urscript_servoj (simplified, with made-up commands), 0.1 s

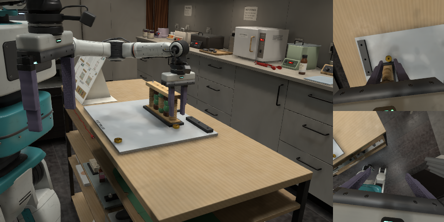R joints 130 52 -96 123 -56 97 -108, 318 -195 274, 0 0 -100, 0 -100 0, 128. L joints 72 62 -66 84 -99 97 148, 494 421 85, 0 0 -100, -79 -62 0, 40. Torso joints 388. Base. Camera 655 -749 493, -16 93 -32, 98 18 3
right: servoj([2.2610, 0.9014, -1.6839, 2.1490, -0.9778, 1.6969, -1.8799])
right: rq_move(0)
left: servoj([1.2603, 1.0803, -1.1602, 1.4736, -1.7285, 1.6880, 2.5879])
left: rq_move(176)
set_torso([0.388])
set_base([0.000, 0.000, 0.0000])

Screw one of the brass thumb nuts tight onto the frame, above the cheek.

left: servoj([1.2098, 1.0776, -1.1738, 1.4667, -1.7458, 1.6280, 2.5843])
set_base([0.000, 0.000, 0.0004])
